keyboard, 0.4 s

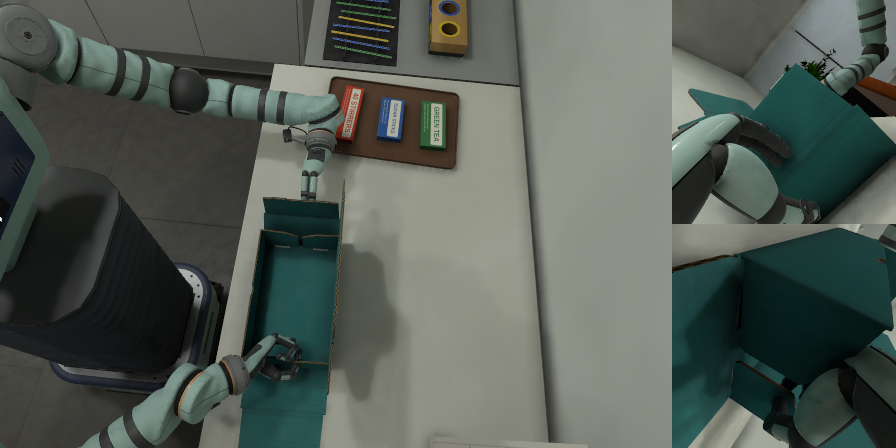R -34 891 137, 89 42 -20, 19 6 98, 0, tips 15 31 90, 16 43 91, 5 38 53. L -29 875 450, -6 65 -76, 5 76 65, 47, tips 13 -9 105, 18 -69 105, 3 -69 105. Base. Camera 941, 3 91 42, 100 -3 0

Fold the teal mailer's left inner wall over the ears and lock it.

L> a4 r7 s45 k4 j1 middle 0 0 1
